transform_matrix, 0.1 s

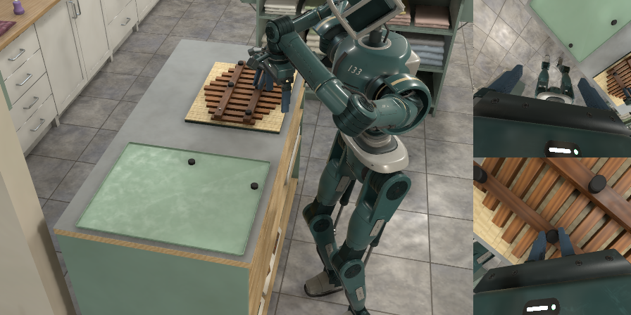R 214 -537 67, 38 14 -92, 34 -94 0, 25. L 397 123 447, 0 0 -100, 0 -100 0, 110. Base. Camera 901 1343 1297, -23 -74 -63, -95 31 -1
right matrix: 0.861 0.341 0.377 0.214 0.311 -0.940 0.141 -0.537 0.403 -0.004 -0.915 0.067; gripper: 0.025
left matrix: 1.000 0.001 0.002 0.397 0.001 -1.000 -0.001 0.123 0.002 0.001 -1.000 0.447; gripper: 0.110
base: 0.000 0.000 0.000

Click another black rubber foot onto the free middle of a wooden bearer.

right matrix: 0.898 0.341 0.279 0.217 0.326 -0.940 0.102 -0.536 0.297 -0.001 -0.955 0.064; gripper: 0.000
left matrix: 1.000 0.001 0.000 0.398 0.001 -1.000 -0.001 0.123 0.000 0.001 -1.000 0.446
